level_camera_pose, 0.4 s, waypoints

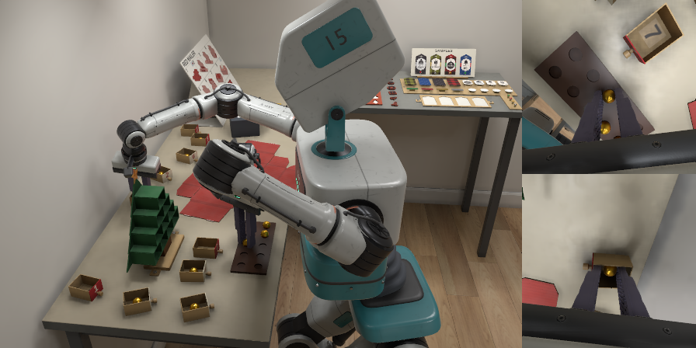R -391 827 1292, -8 96 27, -98 -12 13, 26. L -63 827 1064, 0 100 0, -79 0 61, 21. Base. Camera 1649, -1 50 86, 100 3 0
R402707573492596527402488513026 L484707516500600500421500561021 B500500500

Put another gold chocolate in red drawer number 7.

R403703572491596527402488512026 L484704516500600500420500561019
